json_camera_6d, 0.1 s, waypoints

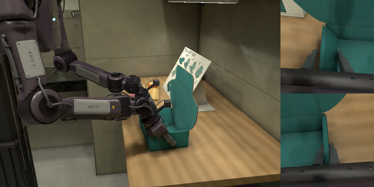R 125 188 1006, 63 69 36, 17 32 -93, 9. L 91 106 1210, 59 70 40, 17 38 -91, 49. Base. Camera 556, -3 -94 -34
{"right": {"position": [0.125, 0.188, 1.006], "rotation": [0.755, -0.650, -0.086, 0.174, 0.324, -0.930], "gripper": 0.009}, "left": {"position": [0.091, 0.106, 1.210], "rotation": [0.788, -0.606, -0.109, 0.167, 0.381, -0.909], "gripper": 0.049}, "base": [0.000, 0.000, 0.000]}

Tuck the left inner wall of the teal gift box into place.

{"right": {"position": [0.125, 0.189, 1.006], "rotation": [0.747, -0.659, -0.088, 0.173, 0.321, -0.931], "gripper": 0.006}, "left": {"position": [0.091, 0.106, 1.211], "rotation": [0.789, -0.605, -0.110, 0.169, 0.385, -0.907], "gripper": 0.035}, "base": [0.000, 0.000, 0.000]}
